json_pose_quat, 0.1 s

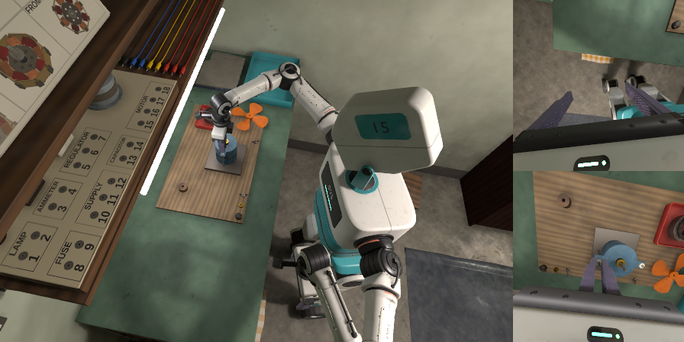R 486 -348 1015, 0 0 -100, -26 -97 0, 14. L 272 240 1080, 0 0 -100, 0 -100 0, 128. Base. Camera 484 462 2103, -10 -53 -84, -99 9 6
{"right": {"position": [0.486, -0.348, 1.015], "rotation": [0.001, -0.991, 0.130, 0.001], "gripper": 0.014}, "left": {"position": [0.272, 0.240, 1.080], "rotation": [0.000, 1.000, 0.001, 0.000], "gripper": 0.128}, "base": [0.000, 0.000, 0.000]}

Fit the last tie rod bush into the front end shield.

{"right": {"position": [0.486, -0.347, 1.009], "rotation": [0.001, -0.991, 0.130, 0.000], "gripper": 0.000}}
